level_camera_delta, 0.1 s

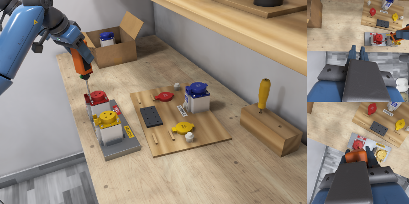R -252 342 838, 28 88 38, 80 0 -59, 46. L -408 307 983, 59 79 15, 25 0 -97, 15. Base. Camera 614, -4 54 84, 100 7 0

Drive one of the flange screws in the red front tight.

R500500500500500500484 L500500500 B500500500
